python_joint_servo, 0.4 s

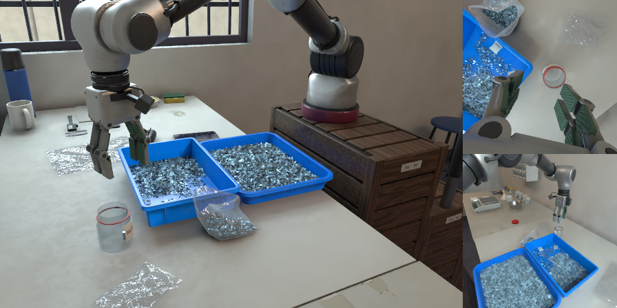R joints -24 54 57 0 70 92, 955 154 172, -2 -1 -100, 93 38 -2, 66. Camera 1035 818 477, -39 -82 -41, -91 42 2
arm.servo_j([-0.419, 0.942, 0.992, 0.001, 1.224, 1.601])
arm.gripper.move(0.066)

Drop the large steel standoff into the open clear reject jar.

arm.servo_j([-0.423, 0.849, 1.121, -0.001, 1.197, 1.605])
arm.gripper.move(0.110)
